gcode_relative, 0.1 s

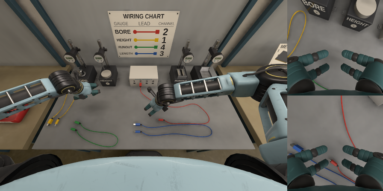R 393 -65 69, 22 11 -97, 62 -78 5, 30, tips 19 -23 109, 19 23 109, -19 23 109, -19 -23 109. L 456 307 126, 41 7 -91, 30 -95 6, 26, tips 19 21 109, 19 -21 109, -19 -21 109, -19 21 109. Base. Head 0 57. Camera 123 1 619, 54 0 -84, 0 -100 0

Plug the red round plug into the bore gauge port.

T1 G91 G1 X-10.1 Y-2.7 Z-3.2 A-2.1 B2.1 C8.3 S29.6
T2 G91 G1 X0.0 Y0.0 Z0.0 A0.0 B0.0 C0.0 S26.1
